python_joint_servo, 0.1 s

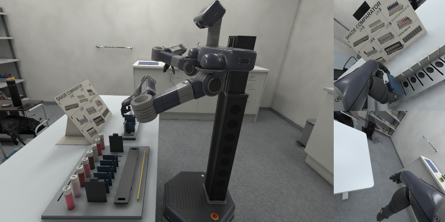R joints 40 103 84 86 -65 -93 -84, 222 -672 265, 0 0 -100, 77 -64 0, 96, tips 15 -12 123, 21 106 124, 4 106 125, -13 107 122, -28 104 102. L joints 15 72 -87 101 36 -93 83, 474 -7 116, 0 1 -100, -100 -1 0, 40, tips 16 -9 125, 15 -82 125, 6 -45 63, -10 -43 56, -22 -42 51. Torso joints 510. Base. Camera 288 955 550, -3 -92 -38, -100 2 4
right.servo_j([0.694, 1.793, 1.472, 1.501, -1.137, -1.630, -1.461])
right.gripper.move(0.096)
right.move_thumb(0.015, -0.012, 0.123)
right.move_index(0.021, 0.106, 0.124)
right.move_middle(0.004, 0.106, 0.125)
right.move_ring(-0.013, 0.107, 0.122)
right.move_little(-0.028, 0.104, 0.102)
left.servo_j([0.264, 1.264, -1.526, 1.767, 0.632, -1.615, 1.443])
left.gripper.move(0.040)
left.move_thumb(0.016, -0.009, 0.125)
left.move_index(0.015, -0.082, 0.125)
left.move_middle(0.006, -0.045, 0.063)
left.move_ring(-0.010, -0.043, 0.056)
left.move_little(-0.022, -0.042, 0.051)
torso.move(0.510)
base.move(0.000, 0.000, 0.000)

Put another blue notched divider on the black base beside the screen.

left.servo_j([0.265, 1.259, -1.530, 1.766, 0.627, -1.610, 1.444])
left.gripper.move(0.025)
left.move_thumb(0.016, -0.028, 0.123)
left.move_index(0.017, -0.064, 0.123)
left.move_middle(0.006, -0.044, 0.063)
left.move_little(-0.021, -0.041, 0.051)
